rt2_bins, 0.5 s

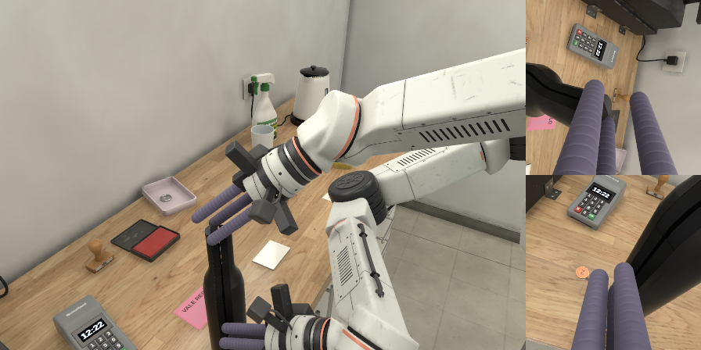R 736 -56 130, 68 -57 -46, 4 -59 81, 9. L 748 -120 310, 74 -17 -65, 64 -11 76, 29. Camera 787 349 680, -21 -83 -52, -97 25 0

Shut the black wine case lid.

0 128 128 128 128 128 128 255 124 127 132 129 126 128 144
